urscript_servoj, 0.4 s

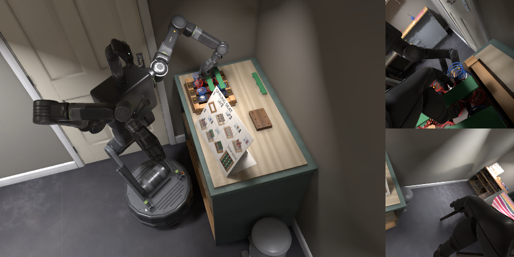R joints -10 146 39 114 -63 58 -124, 397 -174 463, 0 0 -100, 100 0 0, 96, tips 15 -12 123, 21 106 124, 4 106 125, -13 107 122, -28 104 102. L joints 59 119 -90 97 122 -93 -155, 60 571 146, 4 -2 -100, 57 82 0, 43, tips 15 -18 124, 24 -76 125, 6 -76 125, -10 -40 60, -22 -40 55. Torso joints 370. Base. Camera 1108 -592 1607, -45 42 -79, 75 66 -8
servoj([-0.1677, 2.5435, 0.6738, 1.9884, -1.0981, 1.0114, -2.1706]) # right
rq_move(0) # right
set_thumb([0.015, -0.012, 0.123]) # right
set_index([0.021, 0.106, 0.124]) # right
set_middle([0.004, 0.106, 0.125]) # right
set_ring([-0.013, 0.107, 0.122]) # right
set_little([-0.028, 0.104, 0.102]) # right
servoj([1.0211, 2.0710, -1.5632, 1.6919, 2.1291, -1.6246, -2.7069]) # left
rq_move(141) # left
set_thumb([0.015, -0.018, 0.124]) # left
set_index([0.024, -0.076, 0.125]) # left
set_middle([0.006, -0.076, 0.125]) # left
set_ring([-0.010, -0.040, 0.060]) # left
set_little([-0.022, -0.040, 0.055]) # left
set_torso([0.370])
set_base([0.000, 0.000, 0.0000])

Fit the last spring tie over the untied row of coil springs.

servoj([1.0210, 2.0863, -1.5315, 1.6864, 2.1457, -1.6559, -2.6905]) # left
rq_move(140) # left
set_ring([-0.010, -0.041, 0.064]) # left
set_little([-0.022, -0.040, 0.058]) # left
